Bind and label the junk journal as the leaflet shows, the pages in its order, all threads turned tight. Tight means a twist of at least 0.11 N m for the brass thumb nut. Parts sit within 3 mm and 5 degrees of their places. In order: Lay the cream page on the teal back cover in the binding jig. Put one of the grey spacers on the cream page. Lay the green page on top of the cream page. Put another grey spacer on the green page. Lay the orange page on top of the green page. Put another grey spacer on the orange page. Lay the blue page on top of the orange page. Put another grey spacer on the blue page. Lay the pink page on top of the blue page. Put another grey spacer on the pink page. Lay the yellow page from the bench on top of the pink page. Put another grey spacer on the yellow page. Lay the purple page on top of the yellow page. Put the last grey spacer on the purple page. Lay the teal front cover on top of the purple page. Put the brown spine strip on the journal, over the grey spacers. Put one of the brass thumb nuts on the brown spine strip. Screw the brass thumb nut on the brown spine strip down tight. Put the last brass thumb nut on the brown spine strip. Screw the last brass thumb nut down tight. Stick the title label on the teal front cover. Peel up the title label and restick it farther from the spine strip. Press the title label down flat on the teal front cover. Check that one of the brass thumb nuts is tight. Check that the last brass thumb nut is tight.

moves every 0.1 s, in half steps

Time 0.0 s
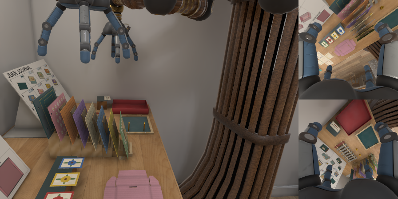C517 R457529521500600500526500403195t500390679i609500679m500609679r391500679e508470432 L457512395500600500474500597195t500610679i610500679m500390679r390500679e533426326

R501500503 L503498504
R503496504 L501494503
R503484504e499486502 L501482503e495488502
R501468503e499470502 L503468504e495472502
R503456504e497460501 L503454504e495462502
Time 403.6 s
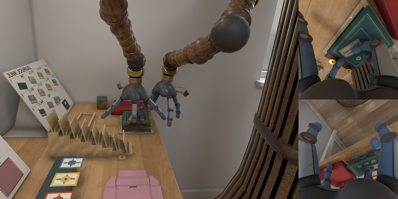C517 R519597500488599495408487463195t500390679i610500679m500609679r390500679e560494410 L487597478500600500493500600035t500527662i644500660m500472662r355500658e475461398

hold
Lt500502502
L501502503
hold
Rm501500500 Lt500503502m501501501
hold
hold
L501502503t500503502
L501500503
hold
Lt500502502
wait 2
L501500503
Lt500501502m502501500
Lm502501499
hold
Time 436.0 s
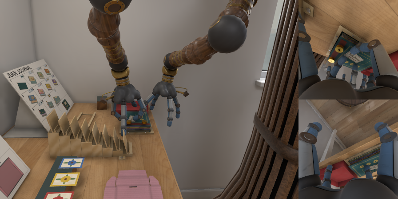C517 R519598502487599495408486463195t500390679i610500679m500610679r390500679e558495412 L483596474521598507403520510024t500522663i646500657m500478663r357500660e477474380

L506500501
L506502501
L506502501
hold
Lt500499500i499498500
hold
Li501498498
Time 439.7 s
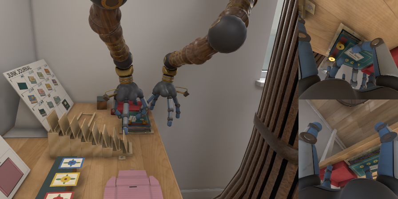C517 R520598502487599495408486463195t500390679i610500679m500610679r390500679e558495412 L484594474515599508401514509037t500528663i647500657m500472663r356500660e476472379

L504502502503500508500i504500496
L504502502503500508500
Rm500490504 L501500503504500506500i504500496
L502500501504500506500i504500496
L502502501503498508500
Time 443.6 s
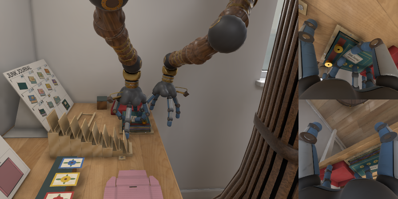C517 R519598502487599495408486463195t500390679i610500679m500610679r390500679e558495412 L484598475501599514400500508030t500525660i620500675m500475661r378500675e477473378

L502508501r503500501
Rm500488504 L502510501
L502514501r503500501
L502516501
Rm500487504 L502518501
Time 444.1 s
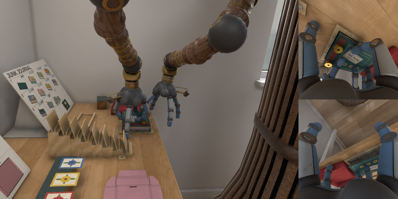C517 R519598502487599495408486463195t500390679i610500679m500610679r390500679e558495412 L484598475501599514400500508031t500525660i616500677m500475660r382500676e477473378

L503520499
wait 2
Rm501487505 Lt500495500i504500498m500509498r498500499
R505506503 Lt500491497i505500498m500515493r497500498
Lt500489495i502500499m500518490r499500499
Li499500500r501500501
Li497500501r503500501
Li498500501m500519490r503500501
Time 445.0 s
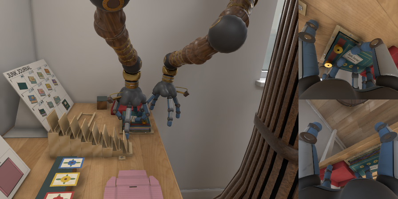C517 R520598502487599495408486463195t500390679i610500679m500610679r390500679e558495412 L484598475501599514400500508031t500525659i618500676m500474659r381500676e477473378

hold
Rm500486504
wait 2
L503516499
L503510499
Rm501486505 L502506501
L502504501
L502504501
L502502501
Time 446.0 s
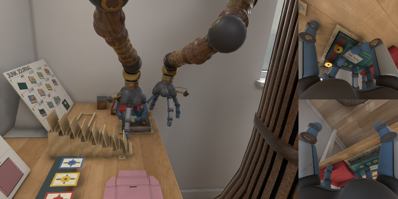C517 R519598502487599495408486463195t500390679i610500679m500610679r390500679e558495412 L484598475501599514400500508030t500524661i617500677m500475661r384500676e477473378

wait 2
L502500501
Rm500486505
L502500501
hold
Rm500486504
hold
L502500501
L502498501
hold
L502498501t500487491i499500500m500520486r501500501
hold
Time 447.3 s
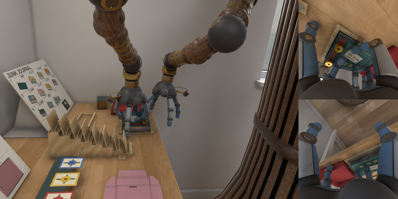C517 R519598502487599495408486463195t500390679i610500679m500609679r390500679e558495412 L484597475501599514400500508030t500525662i616500677m500475662r384500676e476473377

Rm499486504
L502498501t500488492i499500500m500518487
Lt500487491m500520486
hold
L502496501t500490493i500500501m500516490r501500501
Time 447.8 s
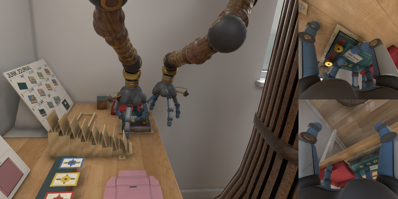C517 R519598502487599495408486463195t500390679i610500679m500609679r390500679e558495412 L484597475501599514400500508029t500524662i615500677m500475662r384500677e476473377

Rm500487504 Lt500494496i499500501m500510494r502500501
Rm500487505
Lt500493496i500499500m500512493r500501500
Lt500492495i501500499m500514491
Lt500491494m500515490
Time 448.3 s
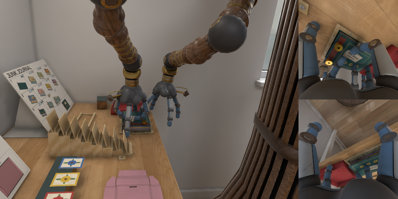C517 R520598502487599495408486463195t500390679i610500679m500610679r390500679e558495412 L484596475501599514400500508019t500520659i615500677m500481658r385500678e476472377

Lt500494496i503500499m500512493r497500499
Lt500496500i504500498m501505499r496500498
L503500499i504500498m501503501r496500498
Rm500487504 L503496499i501500500r499500499
L502496501t500500503i499500501m501501502r501500500e497492505
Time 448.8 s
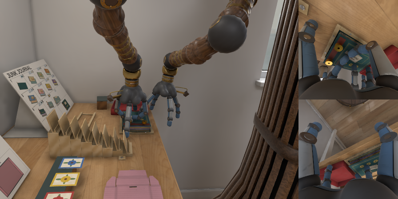C517 R519598502487599495408486463195t500390679i610500679m500610679r390500679e558495412 L484596475501599514400500508004t500513656i619500675m499489656r382500676e476472377

Lt500499502i497500501r502500501
L502498501t500500503i497500501m501498503r502500501
Lm501498503
Rm499487504 Lt500500502m501500502
Lt500500501m501500501
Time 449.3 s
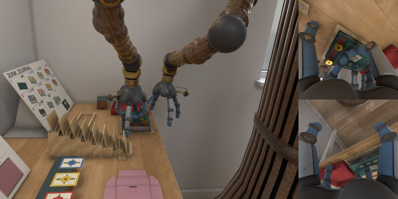C517 R519598502487599495408486463195t500390679i610500679m500609679r390500679e558495412 L484596475501599514400500508003t500512659i616500677m499489658r384500677e476471378

L502502501t500500499m500500499
Rm499488504 L502504501t500501499m500499499r499500500
L502504501
hold
L502502501t500501501r501500500
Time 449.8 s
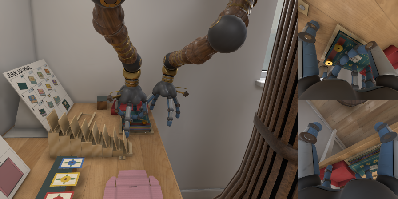C517 R519598502487599495408486463195t500390679i610500679m500609679r390500679e558495412 L484596475501599514400500508003t500512657i616500677m499490657r383500677e476471378

Lm500498501
hold
Lt500502502
L502500501498500499500t500504502m500496502
Rm500488503 L504498500497500492500t500505502m500496502
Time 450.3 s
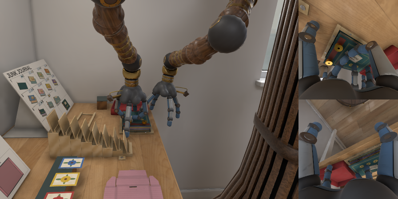C517 R519598502487599495408486463195t500390679i610500679m500609679r390500679e558495412 L484596475502599513400501508007t500514658i616500677m499488657r384500677e476471378

L504498502499502484500m500495502
L502498501498504477500t500503501
L504496502497504474500
Rm500488504 L504496502499502475500
L504498502499502479500t500499500m500502499
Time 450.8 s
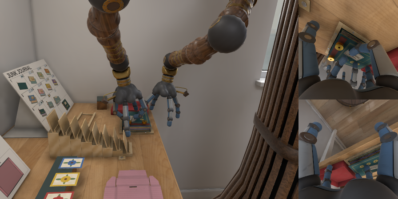C517 R519598502487599495408486463195t500390679i610500679m500609678r390500679e558495412 L485595475524596512403522510015t500518659i616500677m499484659r384500677e477474378

L503500504499502488500t500499500
Rm500489505
Lt500499500
hold
hold
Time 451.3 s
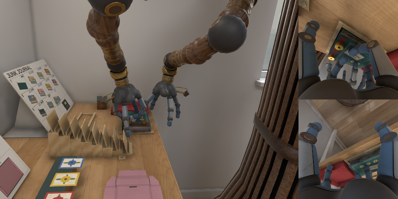C517 R520598502487599495408486463195t500390679i610500679m500610679r390500679e558495412 L485595475527596511404526511011t500516659i616500677m499485658r384500677e477476378

L498502504501498507500t500505504i530500481m501494505r470500481
L496506505501498512500t500503503i528500482m501497503r472500482
L496510503501498516500t500502502i516500490m501500501r485500490
L498512504501498516500t500501502i497500502r502500502
Rm500490503 L501506503502498514500t500499500i493500505m500503499r508500506
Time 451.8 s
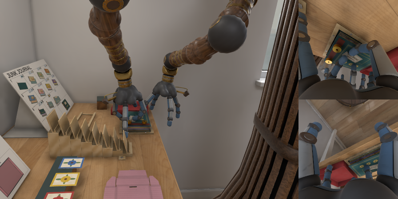C517 R520598502487599495408486463195t500390679i610500679m500609679r390500679e558495412 L484597476517598512402515510014t500517660i639500663m500483660r361500663e477473379

L502504501501498512500t500499501i492500506m500503499r508500506
L502504501t500499500i492500505m500503498r504500503
L502504501t500498500i492500505m500504498r499500499
Li492500505r498500498
Li492500505r499500499
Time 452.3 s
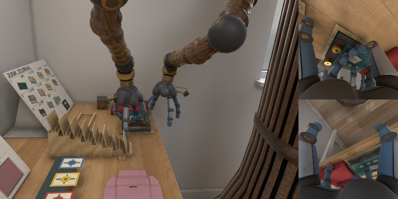C517 R519598502487599495408486463195t500390679i610500679m500609679r390500679e558495412 L483598476511599513401510509006t500514658i626500672m500488658r373500672e476472379

Lt500499501i491500505r499500499
Rm499490503 Lm500501500
Lt500498500m500503499r496500497
R504510502 L502502501500500504500t500497499i501500499m500506497r493500495
R504514502 L500502500501500507500t500496499i504500498m500506497r491500494
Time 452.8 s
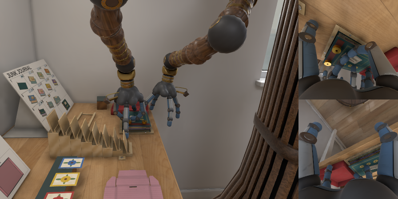C517 R519598502487599495408486463195t500390679i610500679m500610679r390500679e558495412 L483598476510599513401509509000t500511658i618500676m500492657r376500674e476472379

R506516501 L499500502501500507500t500496499i505500497m500506497
R506516501 L499500502t500496499m500506497
R504518500 L499502502499500502500t500495498m500507496
R504520502 Lt500495497m500509494
R504520500m500488505 Lt500494497i499500501m500510494
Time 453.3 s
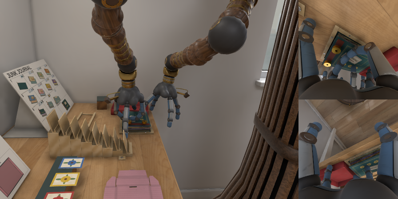C517 R520599502484599494409483463195t500390679i610500679m500612677r390500679e558496412 L483598476507599513401505509000t500509658i623500673m500493657r371500671e476472380

R504522500 Lt500494496i498500501m500510493r497500498
Rm500486506e498504504 Lt500493496i497500502m500511492
Lt500492495m500512491r498500499
Rm499484506 Li497500501m500513491
Rm499484506 Lt500491494i497500501m500514490r501500500
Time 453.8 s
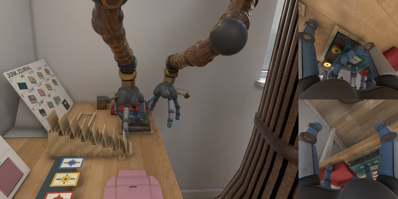C517 R520599502483598494409482463195t500390679i610500679m500612678r390500679e559497413 L483598476506599513401505509000t500509659i619500675m500493658r369500670e476472379

Rm499483506 Li497500501m500515489r501500501
Lt500491493i498500501r503500502
Rm499483506 Li498500501r505500503
Rm499482506 Lr503500501
hold
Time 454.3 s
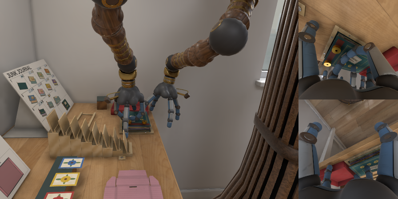C517 R519599502483598494409482463195t500390679i610500679m500612678r390500679e559497413 L483598476506599513401505509000t500509659i617500676m500493658r375500673e476472379

Rm499482507 L500500500r503500502
Rm499482507 L500498500r507500503
Rm499481507 L501496503
L501494503t500490492i499500501m500515487r503500501
Lr504500502
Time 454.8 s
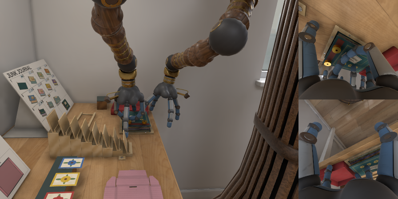C517 R519599502482598493409481463195t500390679i610500679m500612679r390500679e559497413 L483597476507599513401505509000t500509660i616500677m500494659r381500675e476471379

Rm499480506
hold
hold
Rm499480506 L501492503
L501490503
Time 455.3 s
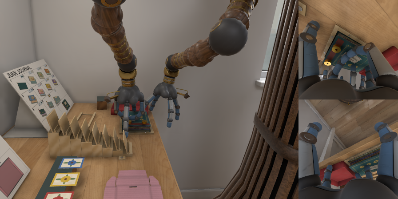C517 R519599502482598493409481463195t500390679i610500679m500611678r390500679e559497412 L483597476507599513401505509000t500509660i616500677m500494659r384500677e476471379

Rm499479506 L502492501
hold
L500494500
Lt500489491m500516487
hold
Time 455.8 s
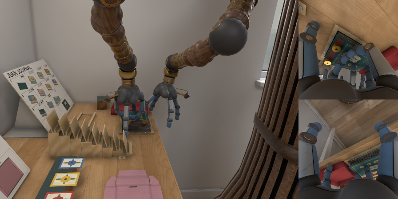C517 R519599502483598493409481463195t500390679i610500679m500611678r390500679e559497412 L483596476507599513401505509000t500509661i616500677m500494659r384500677e476471379

Rm498478507 L501490503
L500486504t500488490m500517486
hold
Rm499477507 Lt500486489m500517485
hold
hold
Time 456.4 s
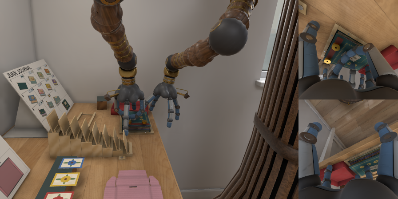C517 R519599502483598493409481463195t500390679i610500679m500611678r390500679e559497412 L483595477507599513401505509000t500508662i616500677m500494661r384500677e476470379

Rm499476507 L501490503t500486487m500519483
L502486505
hold
Rm499476508
hold
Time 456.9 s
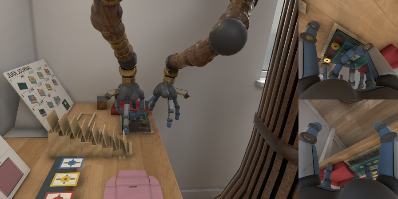C517 R519599502483598493409481463195t500390679i610500679m500611678r390500679e559497412 L483594477507599513401505509000t500508663i616500677m500494661r384500677e475469380

Rm499475508
hold
R506524501m499475507
R506530501 L501492498
R507532499
R507534499 L501492498
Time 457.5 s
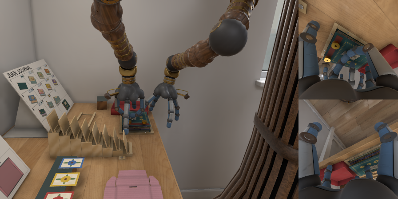C517 R519600502481598493410480463195t500390679i610500679m501611678r390500679e559497413 L483594477507599513401505509000t500508663i616500677m500494661r384500677e475469380

Rm498474507 L501490498
R508532497m498473508 L501490498t500485486m500519482
L501490498
Rm497470509
hold
